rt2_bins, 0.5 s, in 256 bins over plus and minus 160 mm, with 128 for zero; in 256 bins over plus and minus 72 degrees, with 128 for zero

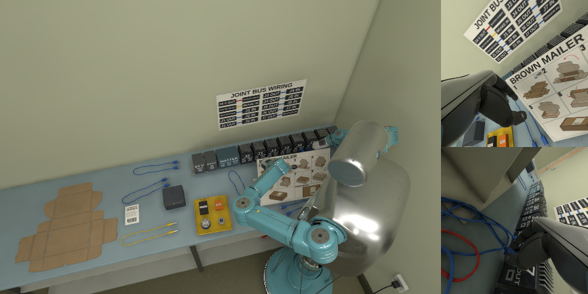R 268 -548 72, 21 -26 -94, 77 63 0, 3, tips 16 33 124, 16 58 126, 6 45 63. L 385 -109 273, 0 0 -100, -85 52 0, 17, tips 15 -25 124, 15 -69 125, 7 -43 74. Base. Camera 72 660 1492, 40 -49 -78, -82 -58 -5

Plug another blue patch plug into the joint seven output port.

0 126 129 129 129 128 132 255 128 128 128 128 128 128 128 128 128 128 128 128 128 128 128 212 128 128 128 128 128 128 128 128 128 128 128 128
